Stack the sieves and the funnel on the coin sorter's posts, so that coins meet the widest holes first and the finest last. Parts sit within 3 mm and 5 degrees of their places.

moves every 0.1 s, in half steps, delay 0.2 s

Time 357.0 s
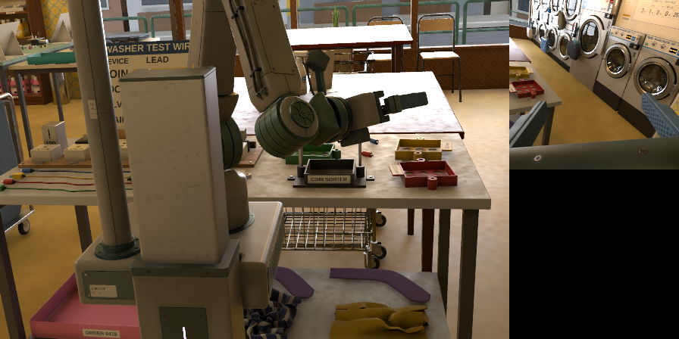C518 R552555498576507564562466430110e487488518

hold
R501502502
R501506506500496504500
R504516516499492510500
R508526527499486514500
R510538540498480522500
R509550550495474528500
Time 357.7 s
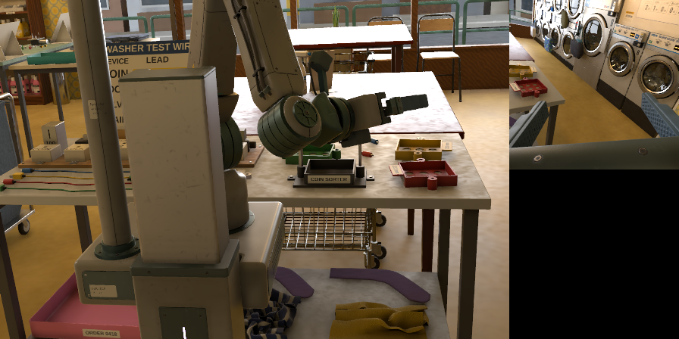C518 R552557500574510566565468431110e488488518

R507558558493468533500
R502566563489464538500
R496576564484460541500
R490582565477458542500
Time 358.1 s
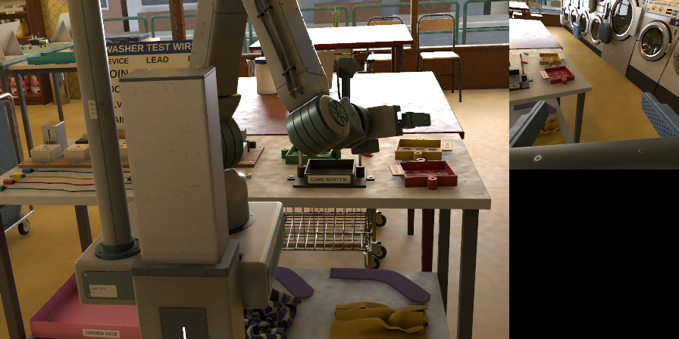C518 R554566510558525578582480446110e492489518

R485586561471454543500
R480586552464452542500
R480588543456450540500e554512532
R485584531450448534500
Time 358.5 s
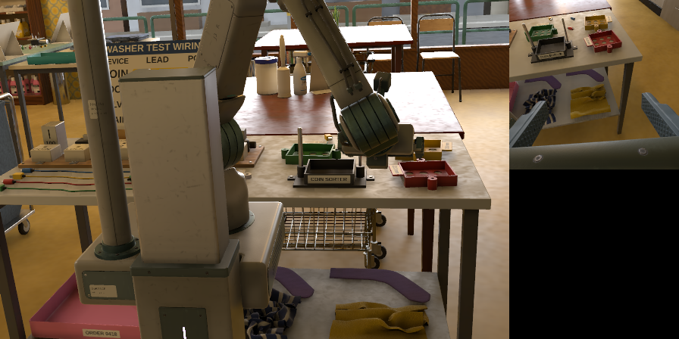C518 R553583523521550584597502475110e501491519

R493582520445446525500
R506576511441446516500
R524568507439444509500
R544562510440442499500
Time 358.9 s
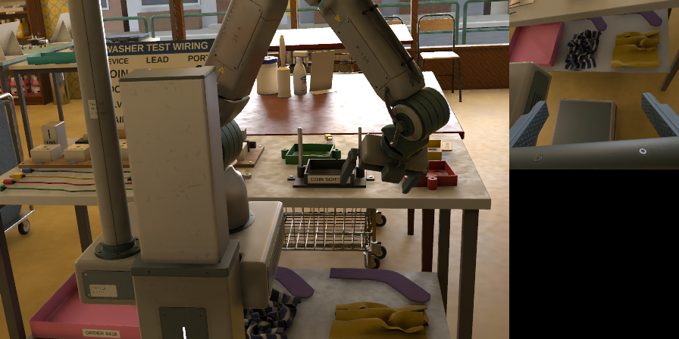C518 R550602529477576561597524507110e513494526

R566554516443442488500e538518566
R583544530449442478500e530518568
R596536550455440472500e526518572
R604528573463440466500e520518578
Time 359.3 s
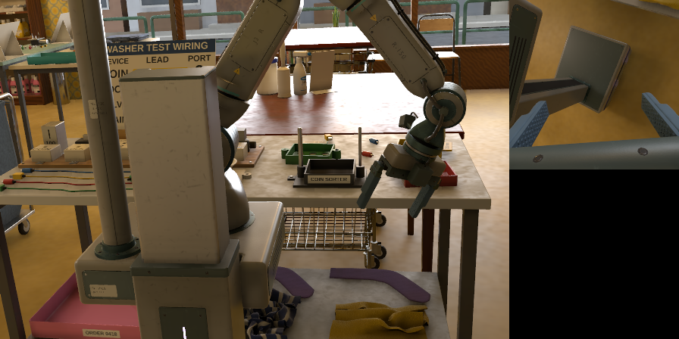C518 R559615531461592510588533533110e523498539

R606522597472440461500e513518582
R598516622479440461500e506518581
R588512641486442462500e499520578
R575510653494444464500e495518574
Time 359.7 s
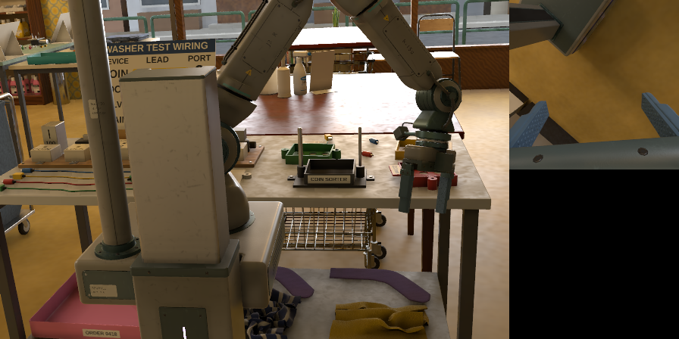C518 R580621546488595472575527560110e527502555

R556508661501446468500e491516571
R536506662505450472500e486516567
R519504656507454476500e482514560
R504502646507460480500e482512551
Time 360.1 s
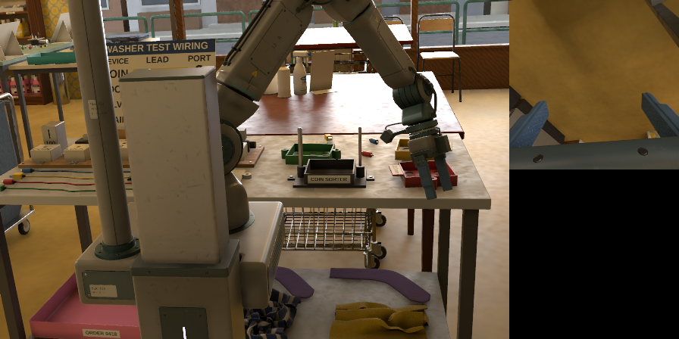C518 R597623577525592469550515585110e527506571

R494502631510464485500e483512544
R490504610509470488500e483510536
R487502589507476492500
R486500567506482494500
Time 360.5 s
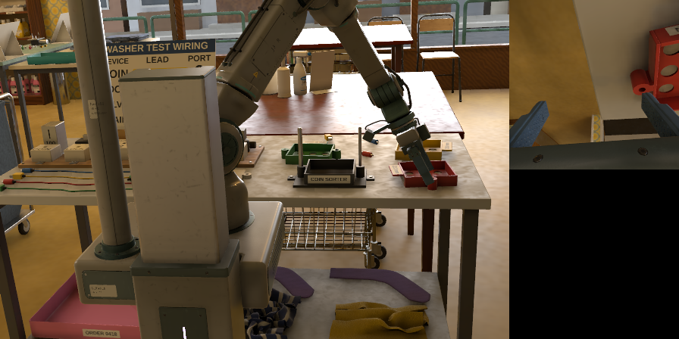C518 R599624609545588485523505597110e524509582

R491500542504488495500
R494500519502494499500
R498500505500498500500
hold
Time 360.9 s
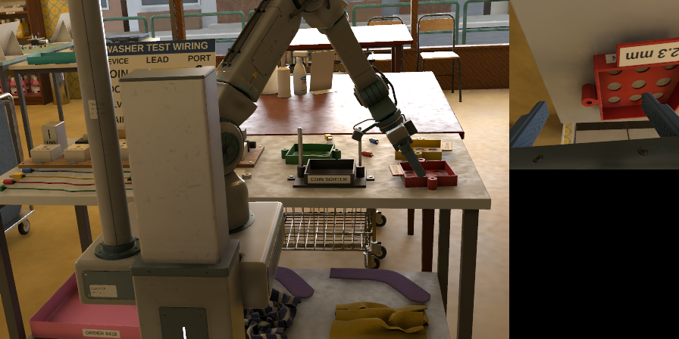C518 R597624624551586495509500600110e521511587

hold
hold
R508512498500500500460
R515524499500498500460
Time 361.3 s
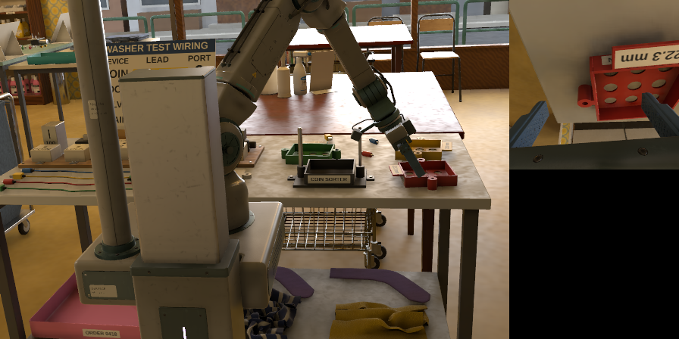C518 R596624625551586496508500600110e521511588

R513532500500498500460
R506534499500500500460
R500532500500500500468
R498528501e508516511
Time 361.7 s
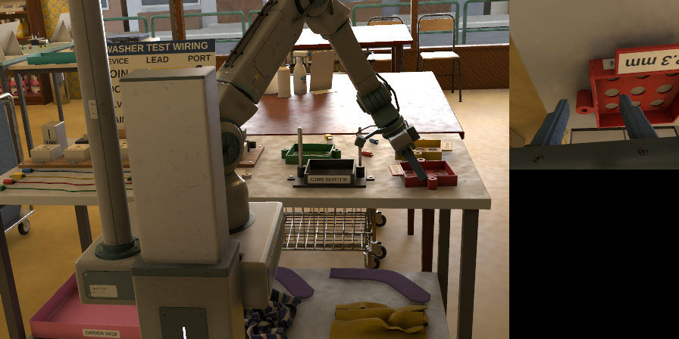C518 R599629625551586496508500600043e523514589

R500516500
hold
hold
R498500501500500500474
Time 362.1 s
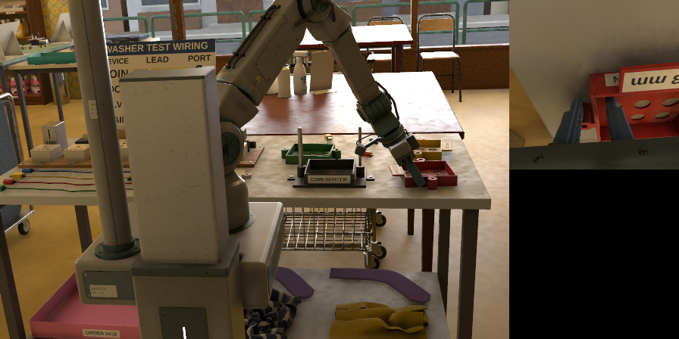C518 R599634625551586496508500600026e525517592

hold
R499500498
hold
hold
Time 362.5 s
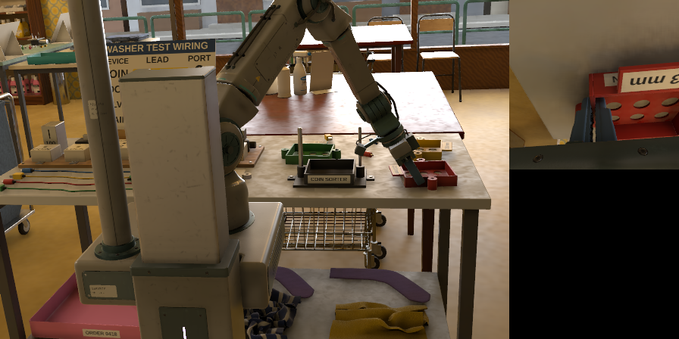C518 R599634625551586496508500600003e525517592

hold
R500482500
R501458502500498500500
R504430500500488500500
R506410494502476499500
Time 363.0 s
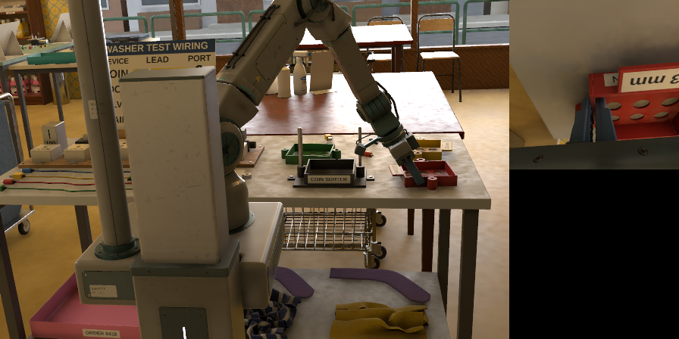C518 R599632625551586496507500600003e524515590

R504396495503462501500
R498392496503452501500
R485400501501444502500
R470412507500438500500
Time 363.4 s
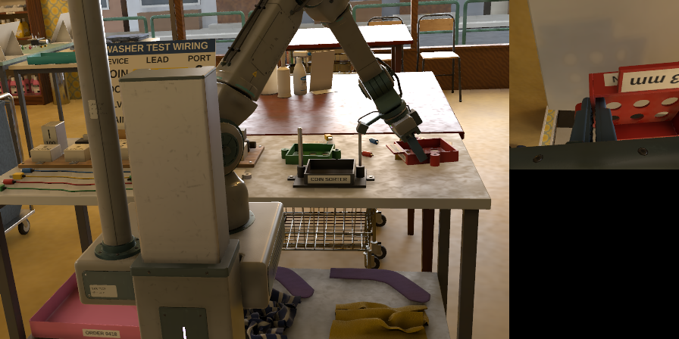C518 R599615624551586505491500600003e522506578

R454430516502434499500
R445446521503434501500
R437462527503436501500e516498416
R433470532503436501500e526508422
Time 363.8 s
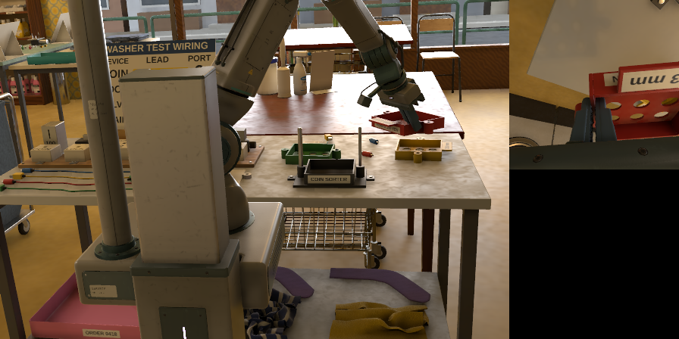C518 R593597625544586525449501586003e518497558

R422478536503434501500
R413486541501434502500
R407496542501442502500
R410502540501450502500
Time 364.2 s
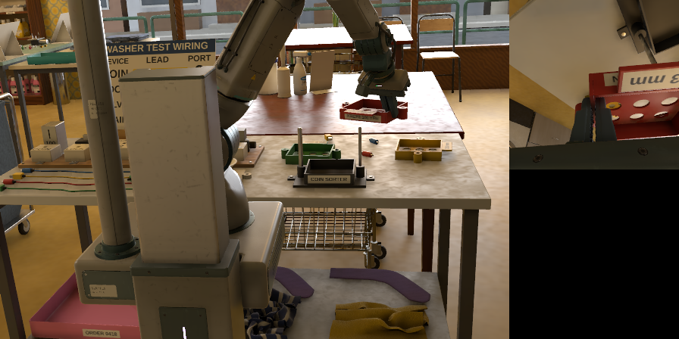C518 R579591631528586542416501554003e522497542

R431510528501468502500
R457514517501484502500
R479512507
R492504502501498502500
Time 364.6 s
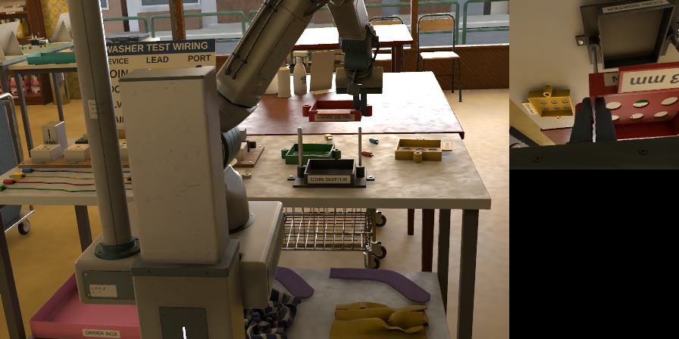C518 R562591639511587548402501521003e527501537

hold
hold
R500500500
R500502500
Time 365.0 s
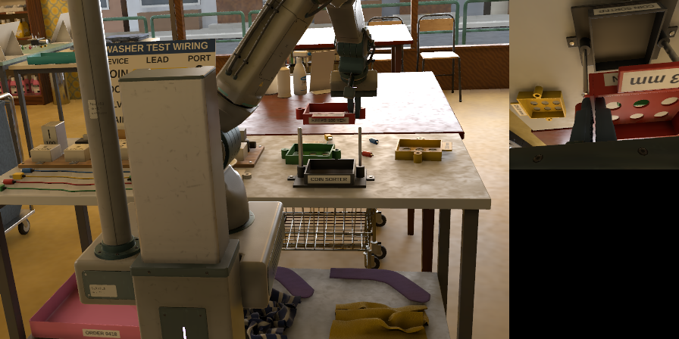C518 R559593640509587549402500518003e527501538

R498506501
R496508502
R494508501
R494510501
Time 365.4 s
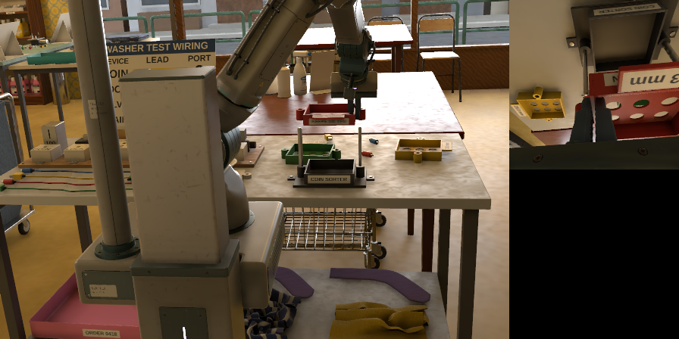C518 R559594640509587549402500518003e528501538

R496510500
R496510502
R498510501501498502500
R498512501
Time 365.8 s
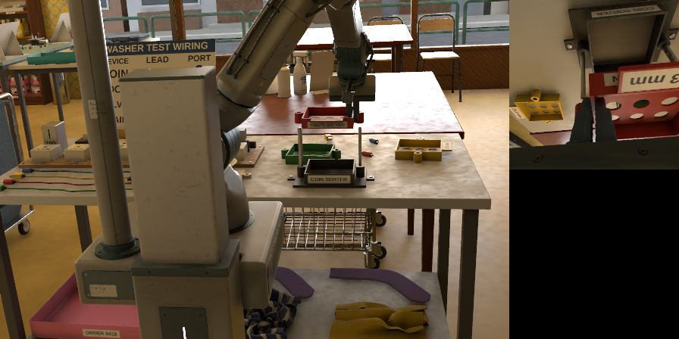C518 R558596640510587549402500519003e528501539

R500512500
R500510500
R500506500
hold
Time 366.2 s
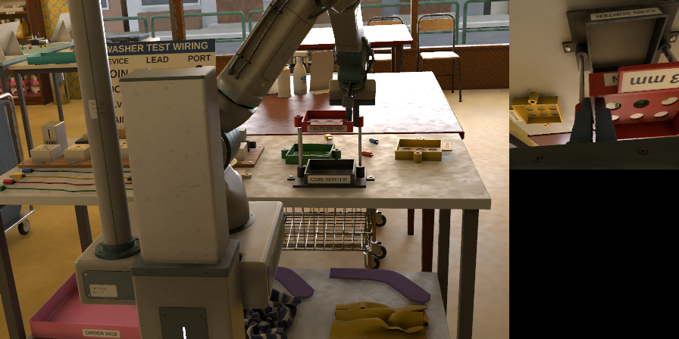C518 R558599640509586549402500518003e529502540

hold
hold
hold
R497512499
R497524499
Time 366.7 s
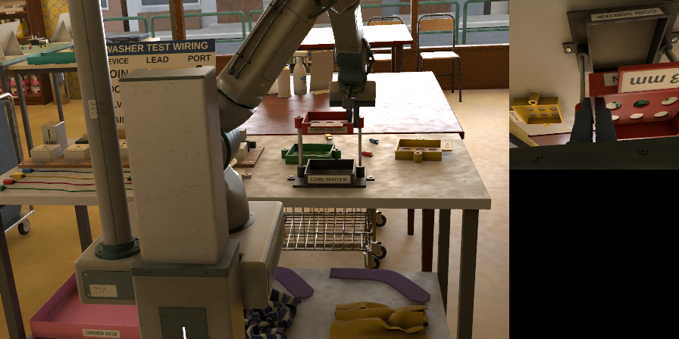C518 R558599640509586550402500518003e529503540

R496542500
R497552499
R497560499
R496562500
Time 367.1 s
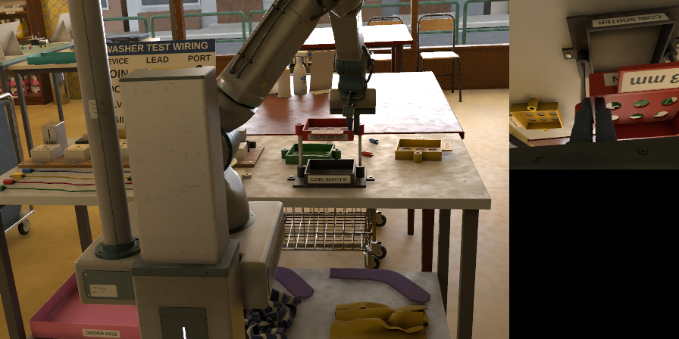C518 R558605640509586550402500518003e531503542

R496562500498500501500
R496560500
R496552500
R495542498
